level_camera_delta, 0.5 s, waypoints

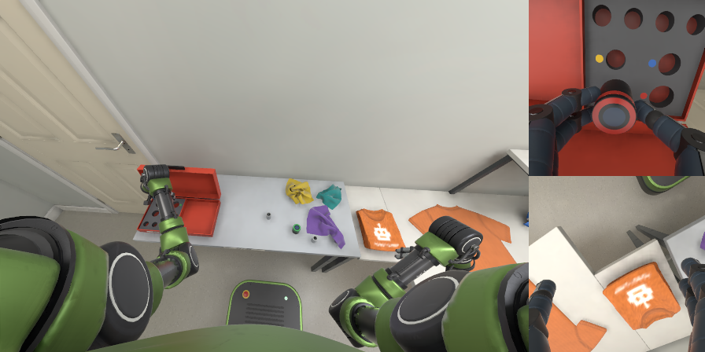R 557 687 114, 0 100 0, -87 0 50, 126, tips 0 -75 146, 12 74 147, -12 74 147. L -486 771 414, 1 100 0, -100 1 8, 32, tips 0 24 145, 12 -25 146, -12 -25 146. Base. Camera 881, 0 81 59, 100 0 0

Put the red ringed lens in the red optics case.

R500500500m500500500 L465500513500499501485t500483495i500516495m500516495 B500500500
